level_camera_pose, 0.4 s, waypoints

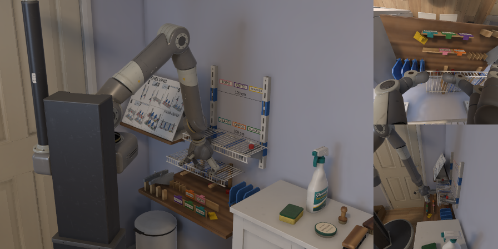R 82 924 1930, 17 94 28, -72 -7 69, 29, tips 0 -27 158, 30 124 157, 0 25 161, -30 125 157. Base. Camera 1131, 0 34 94, 100 0 0
R520731733517594528428493569029t500500500i500500500m500500500r500500500 B500500500

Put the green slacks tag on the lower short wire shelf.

R504763737530591530430500571029
